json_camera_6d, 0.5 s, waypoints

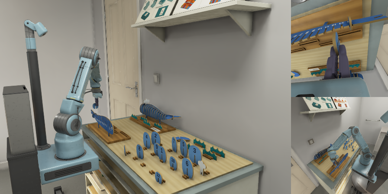R -354 51 1728, 3 98 19, -45 -16 88, 4. Base. Camera 1362, -2 -98 -19
{"arm": {"position": [-0.354, 0.051, 1.728], "rotation": [-0.892, 0.107, -0.439, -0.452, -0.155, 0.879], "gripper": 0.004}, "base": [0.000, 0.000, 0.000]}

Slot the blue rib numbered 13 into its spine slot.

{"arm": {"position": [-0.361, 0.078, 1.746], "rotation": [-0.871, 0.114, -0.477, -0.490, -0.150, 0.859], "gripper": 0.000}, "base": [0.000, 0.000, 0.000]}
